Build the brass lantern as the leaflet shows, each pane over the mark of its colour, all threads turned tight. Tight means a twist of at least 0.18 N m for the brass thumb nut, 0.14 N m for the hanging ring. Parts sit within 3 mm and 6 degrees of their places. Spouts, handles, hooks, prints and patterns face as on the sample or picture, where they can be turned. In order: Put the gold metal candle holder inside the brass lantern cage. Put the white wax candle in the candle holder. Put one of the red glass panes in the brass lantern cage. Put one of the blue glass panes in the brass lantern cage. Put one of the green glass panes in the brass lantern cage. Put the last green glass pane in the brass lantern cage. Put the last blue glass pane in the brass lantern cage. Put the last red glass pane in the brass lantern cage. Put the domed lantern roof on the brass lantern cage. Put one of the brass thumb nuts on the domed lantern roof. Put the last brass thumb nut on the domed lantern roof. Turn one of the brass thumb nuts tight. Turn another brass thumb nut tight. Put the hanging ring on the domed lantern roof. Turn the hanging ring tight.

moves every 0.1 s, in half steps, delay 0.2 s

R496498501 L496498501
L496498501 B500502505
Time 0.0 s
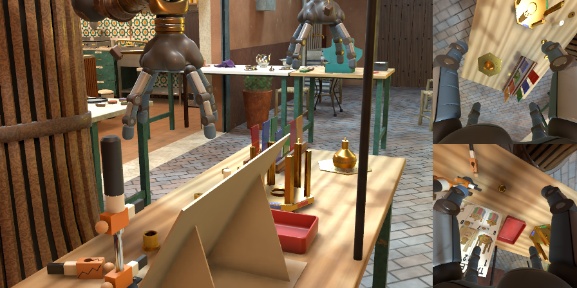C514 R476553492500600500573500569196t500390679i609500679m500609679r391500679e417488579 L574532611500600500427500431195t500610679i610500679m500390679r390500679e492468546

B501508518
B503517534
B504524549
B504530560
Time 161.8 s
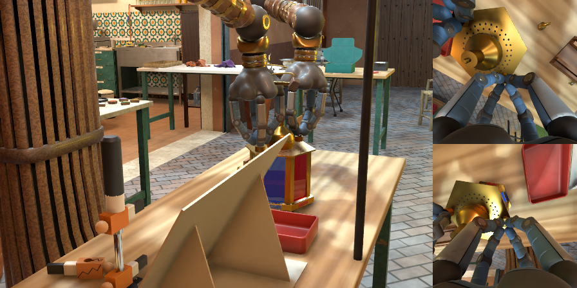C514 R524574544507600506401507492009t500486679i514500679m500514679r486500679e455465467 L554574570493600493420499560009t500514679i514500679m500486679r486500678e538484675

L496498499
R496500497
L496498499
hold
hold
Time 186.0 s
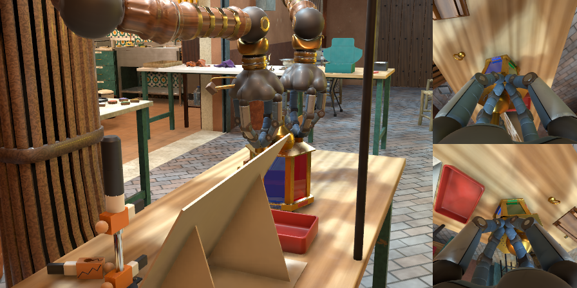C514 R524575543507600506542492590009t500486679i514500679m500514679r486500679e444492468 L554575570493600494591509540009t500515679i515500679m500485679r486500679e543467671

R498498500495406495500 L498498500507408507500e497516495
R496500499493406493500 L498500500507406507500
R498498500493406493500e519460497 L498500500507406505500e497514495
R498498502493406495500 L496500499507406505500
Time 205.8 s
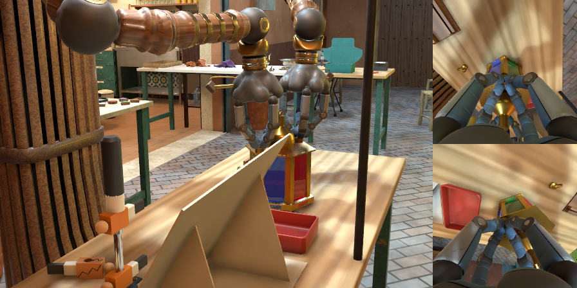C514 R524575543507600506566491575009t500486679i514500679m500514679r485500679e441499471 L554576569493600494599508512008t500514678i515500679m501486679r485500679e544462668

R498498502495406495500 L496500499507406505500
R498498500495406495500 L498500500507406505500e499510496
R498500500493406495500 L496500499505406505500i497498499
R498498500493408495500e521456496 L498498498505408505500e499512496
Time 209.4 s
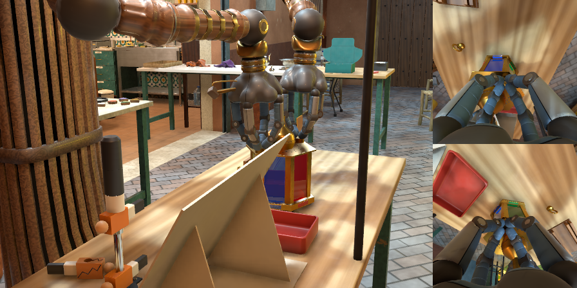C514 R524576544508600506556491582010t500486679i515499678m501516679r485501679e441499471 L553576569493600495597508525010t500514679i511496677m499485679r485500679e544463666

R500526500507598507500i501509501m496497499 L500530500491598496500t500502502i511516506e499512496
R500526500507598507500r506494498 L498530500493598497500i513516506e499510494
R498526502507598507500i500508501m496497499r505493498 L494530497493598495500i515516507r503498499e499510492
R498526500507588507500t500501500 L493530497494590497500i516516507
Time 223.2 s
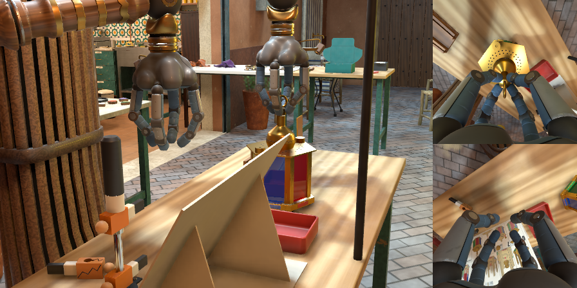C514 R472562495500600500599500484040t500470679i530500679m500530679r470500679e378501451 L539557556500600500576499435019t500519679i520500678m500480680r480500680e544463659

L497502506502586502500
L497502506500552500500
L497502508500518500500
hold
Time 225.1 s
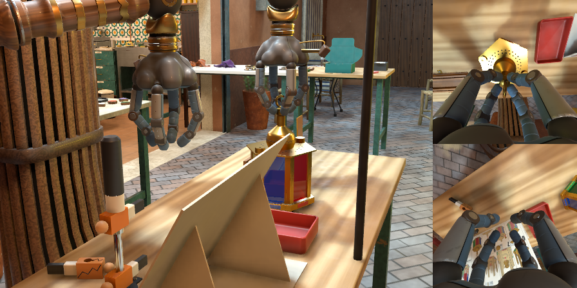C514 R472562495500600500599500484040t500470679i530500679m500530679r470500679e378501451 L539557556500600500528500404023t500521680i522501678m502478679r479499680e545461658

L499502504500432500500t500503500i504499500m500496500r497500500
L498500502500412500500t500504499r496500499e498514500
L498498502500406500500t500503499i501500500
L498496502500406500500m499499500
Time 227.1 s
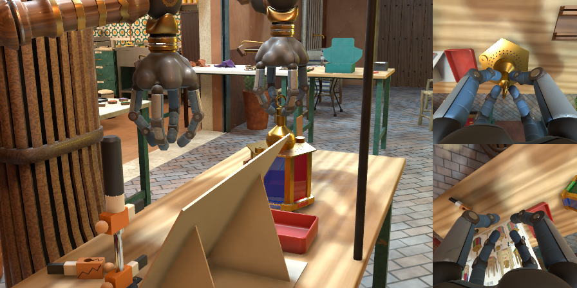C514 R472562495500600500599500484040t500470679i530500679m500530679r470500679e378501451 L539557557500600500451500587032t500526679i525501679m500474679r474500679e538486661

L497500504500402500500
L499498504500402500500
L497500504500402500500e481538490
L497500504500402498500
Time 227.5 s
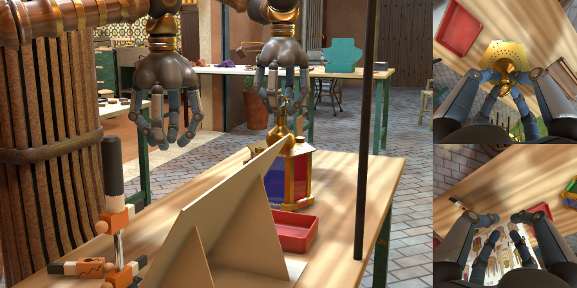C514 R472562495500600500599500484040t500470679i530500679m500530679r470500679e378501451 L539557557499600500402499521032t500526679i525500679m500474679r474500679e535495661

L500498502500402498500e482536488
L498498502500400500500
L498500502500398500500e476538485
L498500502500398500500
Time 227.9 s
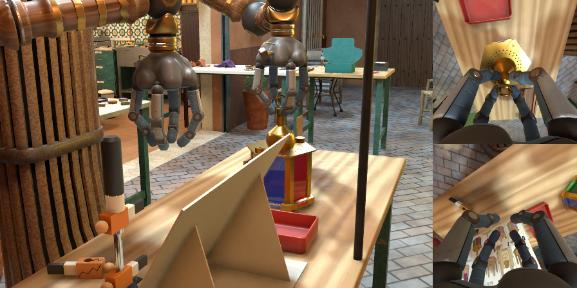C514 R472562495500600500599500484040t500470679i530500679m500530679r470500679e378501451 L539557557499600500414499448032t500526679i525501679m500474679r474500679e530504659

L499498504500410498500e478534486
L497500504500446498500
L500498502500478500500
hold
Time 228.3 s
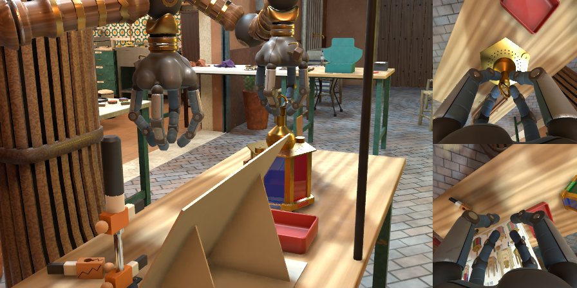C514 R472562495500600500599500484040t500470679i530500679m500530679r470500679e378501451 L539557556500600500453500412032t500526679i525501679m500474679r474500679e525511657

L499500504
hold
hold
hold
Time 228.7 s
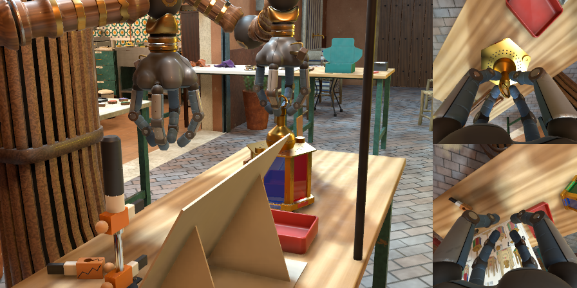C514 R472562495500600500599500484040t500470679i530500679m500530679r470500679e378501451 L539557556499600500454500411032t500526679i525501679m500474679r474500679e525511657

L499498504500502500500t500499500i498499500m500502500r501500500
Lt500496500i495499500m500506500r505500500
L500498502500502500500t500496500i494500499
Lt500496500i494500499m500506499r505500500
L497498504500504500500t500496500i499500500r505500500
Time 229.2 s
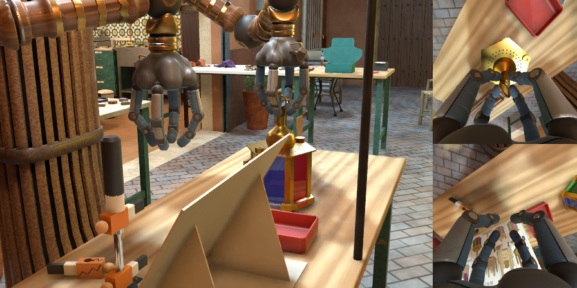C514 R472562495500600500599500484040t500470679i530500679m500530679r470500679e378501451 L539557556499600500452500412024t500522679i521500679m500479680r478500679e525511657

L497498504500512500500t500499500i498500499m500503499r502500499
L497500504500546500500t500496497i491500495m500509495r508500495e515476505
L498500502498584500500t500491494i484501491m500516491r513500492
L500498502498600500500t500490494i482501490m500518490r515500492e527456509
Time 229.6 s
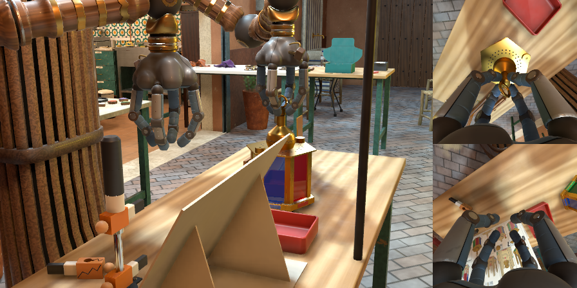C514 R472562495500600500599500484040t500470679i530500679m500530679r470500679e378501451 L539557557500600500432500426021t500521678i521499679m500480679r480500678e527509658

L498496502500600500500t500489494i481501490m501519490r516499491
L498496502500600500500m501518490e526456505
L498496502500600502500t500490495
L497496504500600502500e522458504
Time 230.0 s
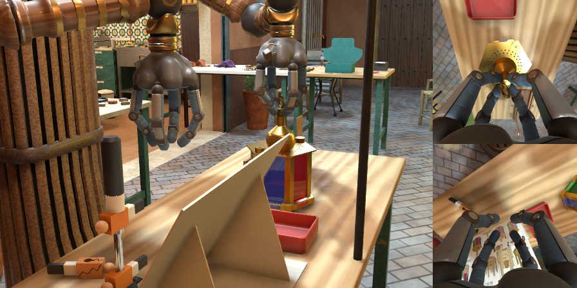C514 R472562495500600500599500484040t500470679i530500679m500530679r470500679e378501451 L539558557500600500401500484019t500520678i520500678m500481679r481500678e532500660

L497496504498600502500
L497496504498600500500e518460501
L497496504500600500500
L497496504500600500500
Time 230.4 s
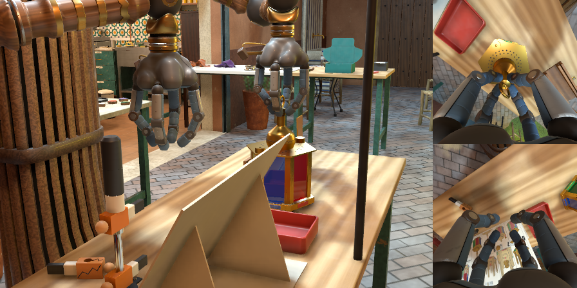C514 R472562495500600500599500484040t500470679i530500679m500530679r470500679e378501451 L539558556500600500417500556019t500520678i520500679m500481679r481500678e537491661

L498496502500600502500e513464496
L497496504500598502500
L497496504500598500500e513462494
L497496504500596500500
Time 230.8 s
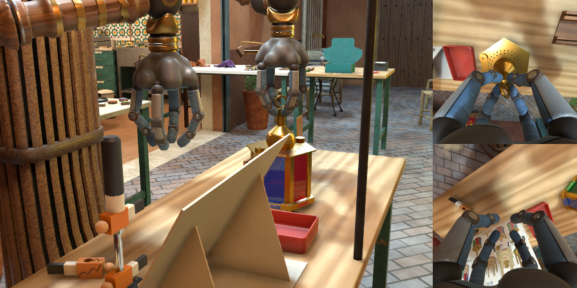C514 R472562495500600500599500484040t500470679i530500679m500530679r470500679e378501451 L539558556500600500478500598019t500520678i519500679m500481679r481500678e539483661

L497496504500596500500
L497496504500596500500e509470496
L497498504500596500500
L497496504500594500500
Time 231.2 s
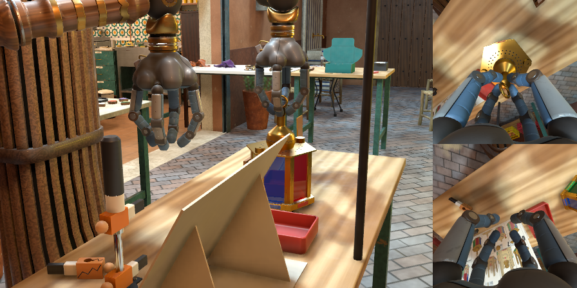C514 R472562495500600500599500484040t500470679i530500679m500530679r470500679e378501451 L539558556500600500557500582019t500520678i519500679m500481679r481500678e542477661

L499496504500594500500e506476491
L499498504500596500500
L499498504500596500500e505476493
L499496504498594500500
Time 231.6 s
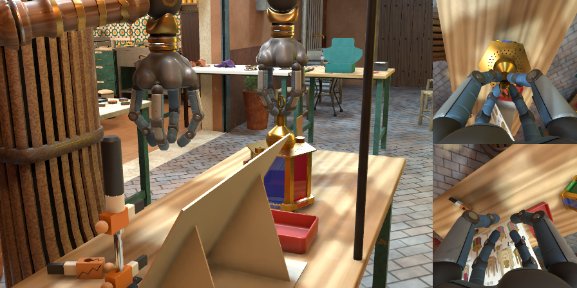C514 R472562495500600500599500484040t500470679i530500679m500530679r470500679e378501451 L539558556500600500597500524019t500520678i519500679m500481679r481500678e543471660

L499496504500594500500e505476495
L499498504500596500500
L499498504500596500500e503480492
L499496504500596500500
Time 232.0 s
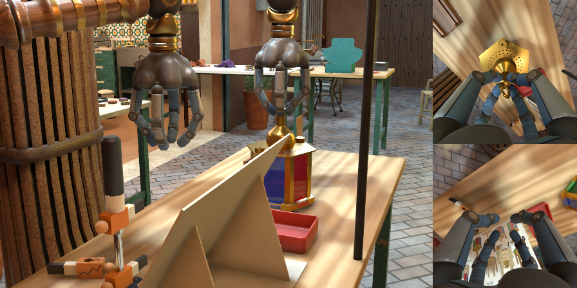C514 R472562495500600500599500484040t500470679i530500679m500530679r470500679e378501451 L539558556500600500589500454019t500520678i519500679m500481679r481500678e544466659

L499496504500594500500e503480494
L499498504500592500500
L500498502500564500500
hold
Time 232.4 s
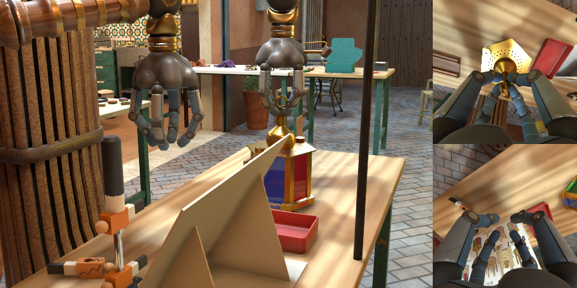C514 R472562495500600500599500484040t500470679i530500679m500530679r470500679e378501451 L539558557500600501540501408019t500520678i519500679m500481679r481500678e545462658

L499496504498504502500
Li482499490m501517491r515501492
hold
hold
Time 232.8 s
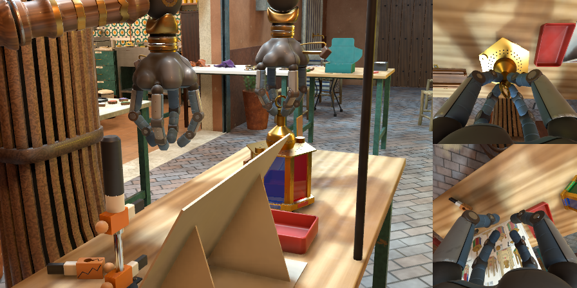C514 R472562495500600500599500484040t500470679i530500679m500530679r470500679e378501451 L539558557499600500535500406019t500520678i519500679m500481679r481500678e545462658

hold
hold
L499494504
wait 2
L499494504500498498500t500494497i489499494m500510495r510500495
Lt500499499i498500499m500502499r502500499
L499494504500496500500t500501500i501500500m500499500r499500500
L499494504500488500500t500501500i501500500m500499500r499500500
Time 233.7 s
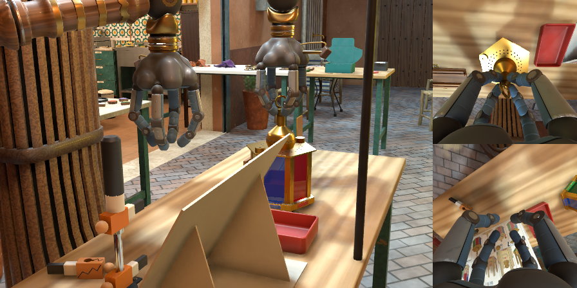C514 R472562495500600500599500484040t500470679i530500679m500530679r470500679e378501451 L539558557500600500536500407020t500521678i520501679m500481679r480500679e545462658

L499496504500456500500t500501499i502500499m500498499r499500499e499504494
L497498504500422500500t500502499i502500499m500498499r498500499
L497500504500408500500i502500500m500498500
L497500504500406500500e498518502
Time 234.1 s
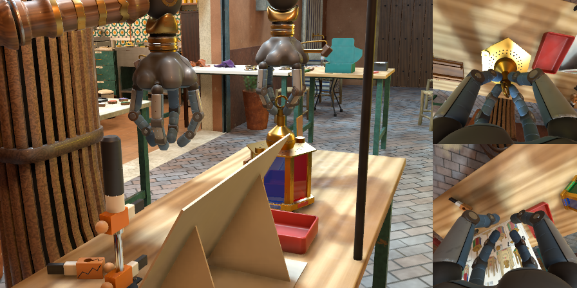C514 R472562495500600500599500484040t500470679i530500679m500530679r470500679e378501451 L539557557500600500564500423025t500523678i522501678m500478678r477500678e544463659

L500498502500406498500i502500500m500498500
L500498502500404498500m500498500
L498500502500404500500m500498500e496524501
L497500504500406500500t500500501r499500500
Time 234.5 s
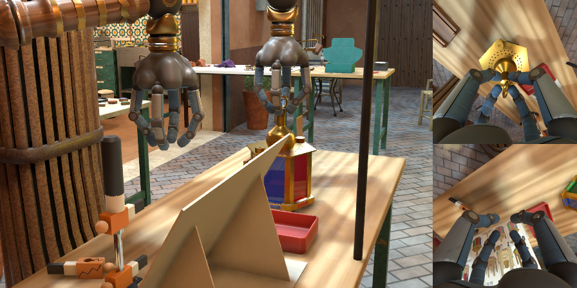C514 R472562495500600500599500484040t500470679i530500679m500530679r470500679e378501451 L539557557500600500599500484028t500524678i524501678m500476679r476500678e544467659

L499498504500406500500m500499500
L499498504500406500500t500501501i501499501r499500501e494526501
L500498502500406500500
L498500502500406500500e494524499
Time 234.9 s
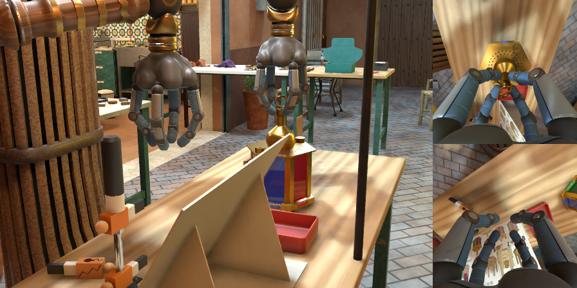C514 R472562495500600500599500484040t500470679i530500679m500530679r470500679e378501451 L539557557500600500580500560030t500525679i525500679m500475679r475500679e543472660

L498500502500404500500
L498498502500404500500
L497500504500404500500e492528499
L499498504500402498500
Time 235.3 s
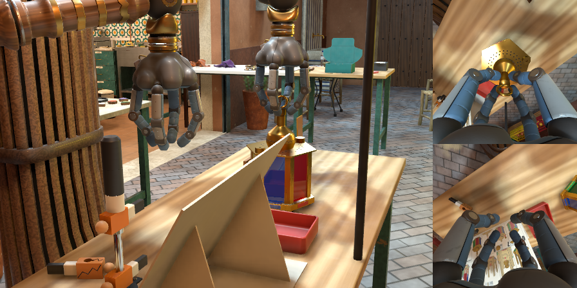C514 R472562495500600500599500484040t500470679i530500679m500530679r470500679e378501451 L539557557500600500520500598030t500525679i526500679m500475679r475500679e541479661

L500498502500400498500
L498500502500400500500e488534498
L497500504500402500500
L499498504500402500500
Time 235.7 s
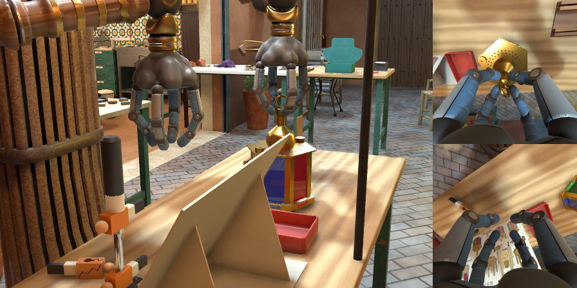C514 R472562495500600500599500484040t500470679i530500679m500530679r470500679e378501451 L539557557500600500455500589031t500525679i526500679m500475679r475500679e539485661

L500498502500402500500e485534495
L500500502500400498500
L498500502500400498500e483536495
L497498504498402500500
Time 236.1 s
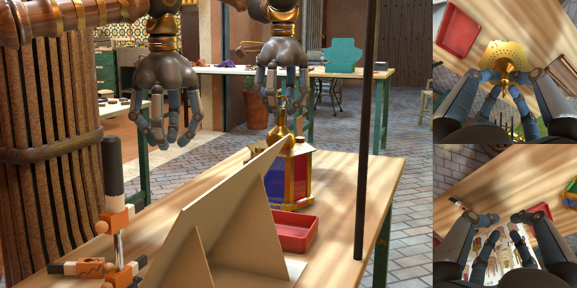C514 R472562495500600500599500484040t500470679i530500679m500530679r470500679e378501451 L539557557500600501403500526031t500525679i526500679m500475679r475500679e535493661

L499498504498402500500e481538492
L499500504500402500500
L500498502500400498500e478538486
L498498502500398498500
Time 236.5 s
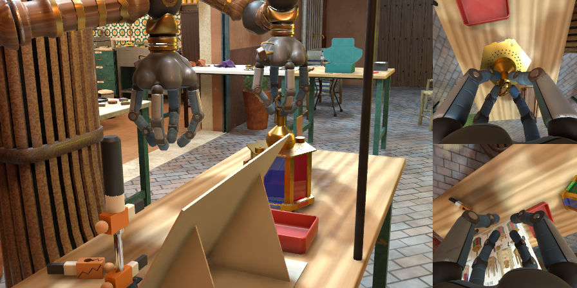C514 R472562495500600500599500484040t500470679i530500679m500530679r470500679e378501451 L539557557500600500408500462031t500525679i526500679m500475679r475500679e531502660

L498500502500402500500e476538485
L498500502500434500500
L499498504500472498500
hold
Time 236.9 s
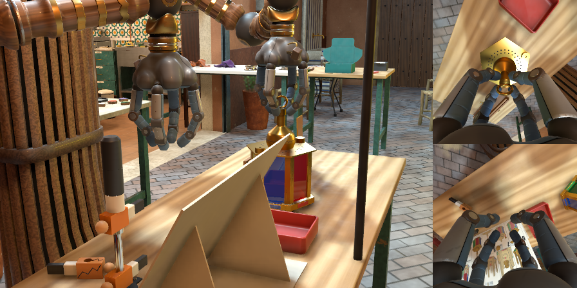C514 R472562495500600500599500484040t500470679i530500679m500530679r470500679e378501451 L539557557500600500451500413031t500525679i526500679m500475679r475500679e526510658

L499500504500500500500
hold
hold
hold
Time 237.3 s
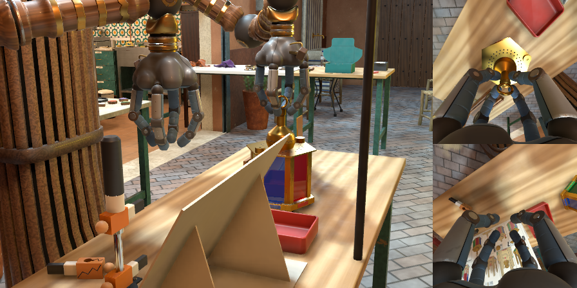C514 R472562495500600500599500484040t500470679i530500679m500530679r470500679e378501451 L539557557500600500454500411031t500525679i526500679m500475679r475500679e526511658

hold
hold
L498500502
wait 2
L499498504
hold
Lt500495500i494500500m500505500r505500500
hold
L500498502500502500500t500495500i494500500m500505500r506500500
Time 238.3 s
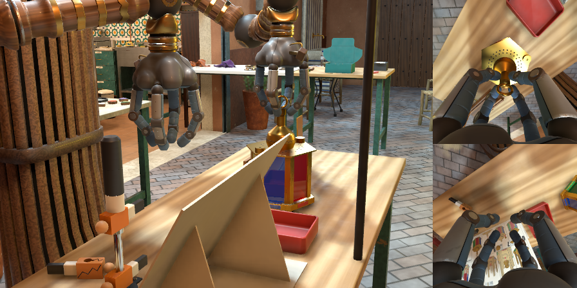C514 R472562495500600500599500484040t500470679i530500679m500530679r470500679e378501451 L539557557500600500454500411030t500525679i525500679m500475679r475500679e526511658

Lt500500499i498500499m500505500r506500500
L499500504500502500500t500497499i496501498m500503499r503500499
L499500504500504500500t500493496i489501494m500509495r509500494
L497500504500524500500t500489495i485500492m500512493r513500492
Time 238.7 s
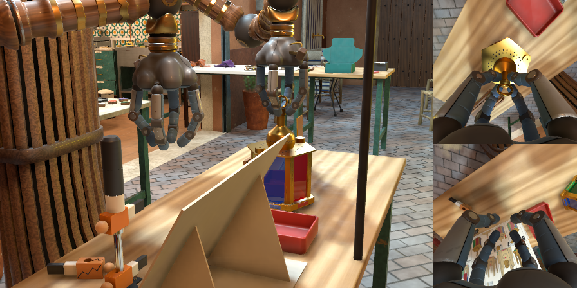C514 R472562495500600500599500484040t500470679i530500679m500530679r470500679e378501451 L539557557500600500453500412023t500522679i521499680m500480680r480500680e526510657

L497498504498564500500e519472508
L499498504498592500500i485501492m500512493r513500493
L499498504500600500500t500490495i483501492m500514492r515500492e529452507
L497496504500602500500t500488494i482501490m500516491r516500491
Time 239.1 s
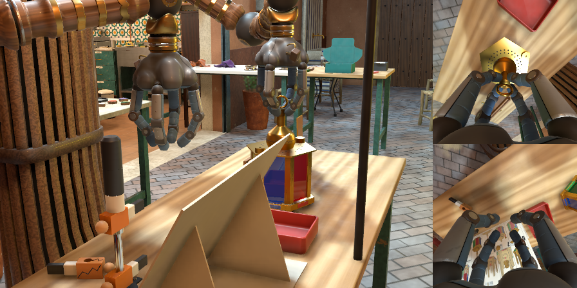C514 R472562495500600500599500484040t500470679i530500679m500530679r470500679e378501451 L539558557500600500427500432020t500520679i520499679m500481679r481500679e529506659

L497498504500600500500i481501490r517500491
L497498504500600500500e522456502
L497496504500600500500
L499496504500600502500
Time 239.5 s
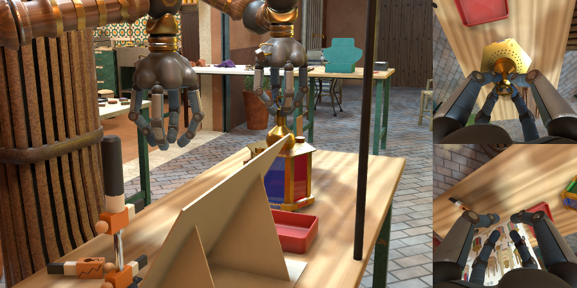C514 R472562495500600500599500484040t500470679i530500679m500530679r470500679e378501451 L539558557501600500401501510019t500520679i520499679m500481678r481499679e534496661

L499498504500600502500m500517490r517501490e519460497
L497498504500600500500
L497496504500600500500
L497498504500600500500e513464494
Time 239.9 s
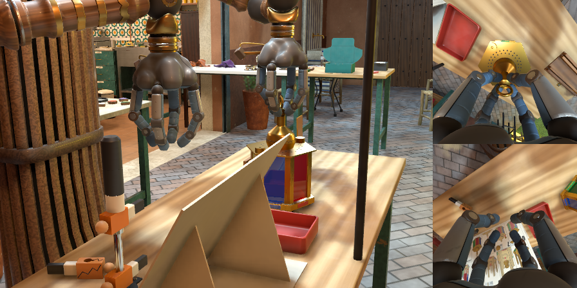C514 R472562495500600500599500484040t500470679i530500679m500530679r470500679e378501451 L539558557500600500428500569019t500519679i520499679m500480678r481499678e538488661

L497498504500598500500
L497496504500598500500e511466494
L497498504500596500500
L497498504500596500500e509468494
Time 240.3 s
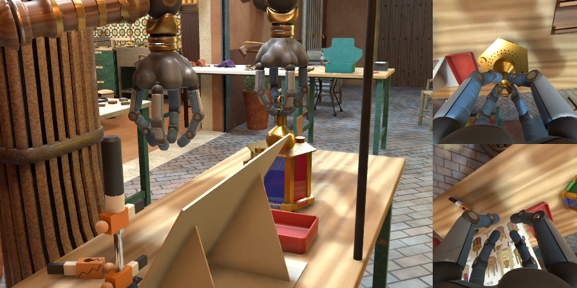C514 R472562495500600500599500484040t500470679i530500679m500530679r470500679e378501451 L539558557500600500495500600019t500519679i520499679m500480678r481499679e541480661

L497496506500596500500
L497498504500596500500
L497498504500594500500e505478493
L499496506500594500500
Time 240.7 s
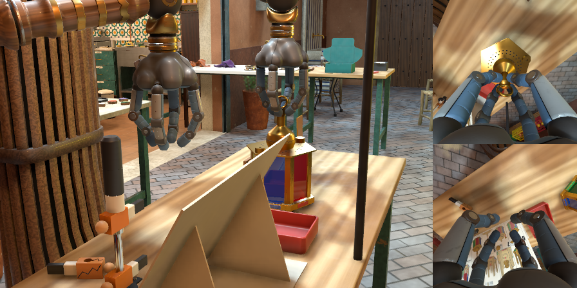C514 R472562495500600500599500484040t500470679i530500679m500530679r470500679e378501451 L539558557500600500563500578019t500519679i519499679m499480678r480500679e542474660

L499498506500596500500e505476493
L499498504500596500500i483502490m502517490
L499496504500596500500
L499496504500596500500e504478489
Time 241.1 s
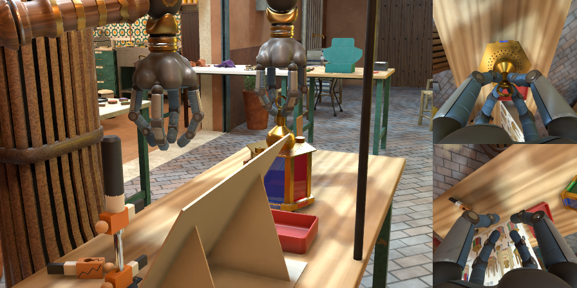C514 R472562495500600500599500484040t500470679i530500679m500530679r470500679e378501451 L539558556500600500600500508019t500520679i519499679m499481678r480500679e544468660

L499498504500594500500
L499498506500594500500
L499496506500596500500e503480492
L499496504500596500500
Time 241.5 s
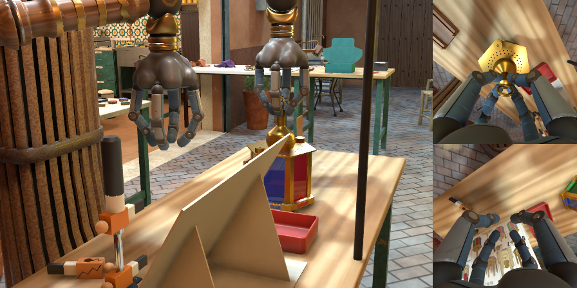C514 R472562495500600500599500484040t500470679i530500679m500530679r470500679e378501451 L539558556500600500585500448019t500520679i519500679m500481678r481500678e544464659

L499498504500584500500
L499496504500548500500
hold
hold
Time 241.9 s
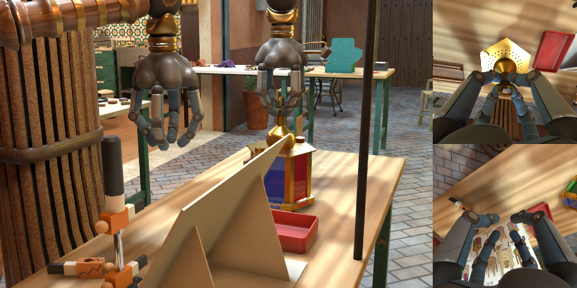C514 R472562495500600500599500484040t500470679i530500679m500530679r470500679e378501451 L539558557500600500535500406019t500520679i519500679m500481678r481500678e545461658

Lt500489494i484500491m501514492r516500491
L499496504500496500500t500495498i493500497m500507497r507500497
L499496504500494500500t500501500i501500500m500499500r499500500
L500498502500486500500t500501500e500500490
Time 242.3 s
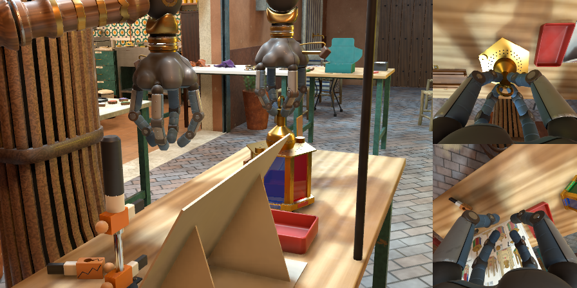C514 R472562495500600500599500484040t500470679i530500679m500530679r470500679e378501451 L539558557500600500535500407020t500521679i520500679m500481678r480500679e545461658

L500498502500454500500t500501499i501500499m500498499r499500499
L500498502500422500500t500502499i502500499r498500499
L500498502500408500500t500503500i503500500m500497500r497500500e498516502
L498498502500406500500t500503500r497501500
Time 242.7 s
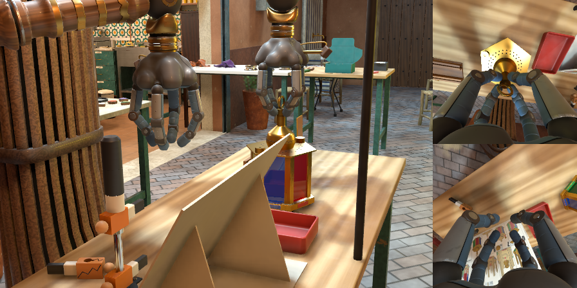C514 R472562495500600500599500484040t500470679i530500679m500530679r470500679e378501451 L539558557500600500570500429025t500523679i522500678m500478678r477500678e544463659

L498498502500406500500i503500500
L497500504500404500500r499500500e496524501
L499500504500404500500m500499500
L499498504500406500500
